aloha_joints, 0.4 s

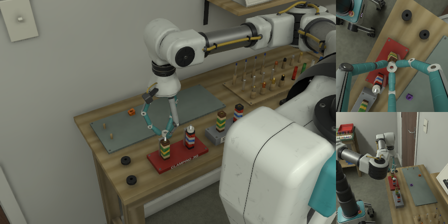R joints 73 47 -83 127 76 -93 88, 463 -135 112, 0 0 -100, 99 -15 0, 19, tips 0 -16 199, 14 8 199, -14 8 199. Torso joints 419. Camera -102 308 748, 61 -49 -62, -63 -78 -1
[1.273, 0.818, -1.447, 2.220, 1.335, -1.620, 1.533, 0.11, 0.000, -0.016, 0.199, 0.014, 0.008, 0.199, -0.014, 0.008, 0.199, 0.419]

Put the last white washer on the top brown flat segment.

[1.260, 0.813, -1.452, 2.199, 1.332, -1.609, 1.518, 0.02, 0.000, -0.014, 0.199, 0.011, 0.006, 0.199, -0.011, 0.006, 0.198, 0.419]
